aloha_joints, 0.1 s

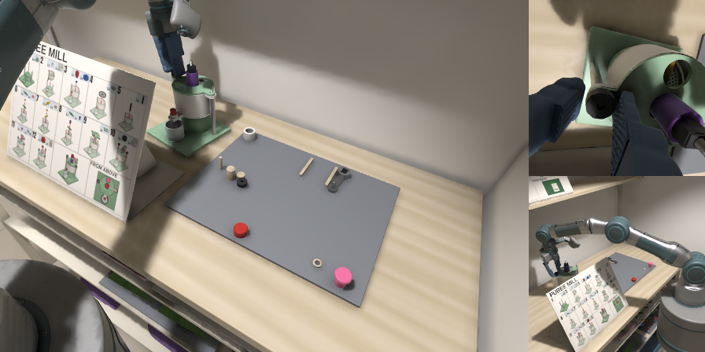R joints -28 61 43 -9 82 -141, 689 306 164, -3 -18 -98, -16 -97 18, 30. Torso joints 234. Base. Camera 113 -322 546, 64 36 -68, 54 -84 6
[-0.485, 1.066, 0.745, -0.151, 1.439, -2.469, 0.33, 0.234, 0.000, 0.000, 0.000]

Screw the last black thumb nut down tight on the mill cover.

[-0.483, 1.023, 0.768, -0.143, 1.456, -2.458, 0.33, 0.234, 0.000, 0.000, 0.000]
